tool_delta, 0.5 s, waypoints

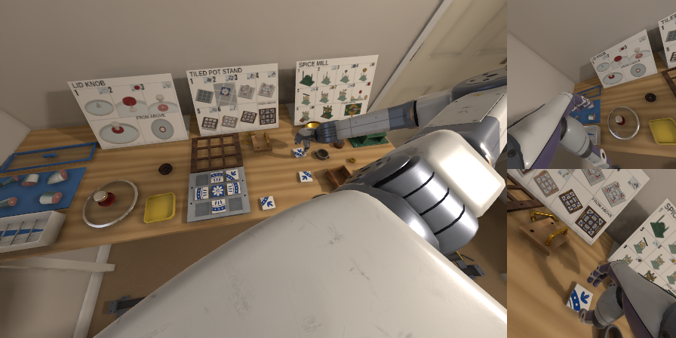R 223 613 518, 0 100 0, -24 0 97, 51, tips 15 14 124, 24 79 125, 7 80 126, -10 40 66, -22 39 59. L -496 213 159, 0 100 0, 57 0 -82, 96, tips 15 12 123, 21 -106 124, 4 -106 125, -13 -107 122, -28 -104 102. Base. Head -35 57. Camera 661, 0 84 54, 100 0 0

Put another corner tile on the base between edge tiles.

R501500519500500500512t500494500i499507500m500506500r500500500l500500500 L500500500 B500500500
